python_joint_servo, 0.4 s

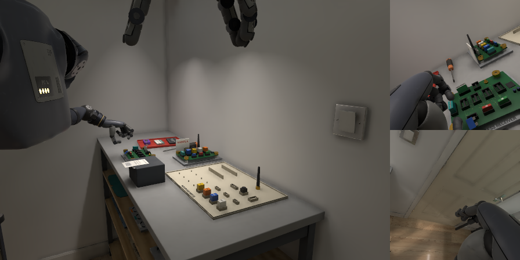R joints 118 73 -77 131 91 -95 58, 400 -270 454, 0 0 -100, 100 0 0, 96, tips 15 -12 123, 21 106 124, 4 106 125, -13 107 122, -28 104 102. L joints -42 22 76 83 97 -64 -54, 133 680 85, 36 -7 -93, -86 -41 -31, 18, tips 16 -24 106, 17 -69 108, 6 -44 74, -10 -40 66, -21 -39 60. Torso joints 820. Base. Camera 390 -574 414, 6 97 -21, 100 -6 0
right.servo_j([2.064, 1.281, -1.344, 2.295, 1.592, -1.659, 1.010])
right.gripper.move(0.096)
right.move_thumb(0.015, -0.012, 0.123)
right.move_index(0.021, 0.106, 0.124)
right.move_middle(0.004, 0.106, 0.125)
right.move_ring(-0.013, 0.107, 0.122)
right.move_little(-0.028, 0.104, 0.102)
left.servo_j([-0.738, 0.391, 1.330, 1.445, 1.690, -1.113, -0.946])
left.gripper.move(0.018)
left.move_thumb(0.016, -0.024, 0.106)
left.move_index(0.017, -0.069, 0.108)
left.move_middle(0.006, -0.044, 0.074)
left.move_ring(-0.010, -0.040, 0.066)
left.move_little(-0.021, -0.039, 0.060)
torso.move(0.820)
base.move(0.000, 0.000, 0.000)

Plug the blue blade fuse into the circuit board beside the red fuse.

right.servo_j([2.064, 1.282, -1.344, 2.295, 1.592, -1.659, 1.010])
left.servo_j([-0.678, 0.395, 1.372, 1.307, 1.813, -1.205, -1.084])
left.gripper.move(0.016)
left.move_thumb(0.017, -0.024, 0.106)
left.move_index(0.017, -0.068, 0.108)
left.move_ring(-0.011, -0.040, 0.066)
left.move_little(-0.021, -0.040, 0.059)
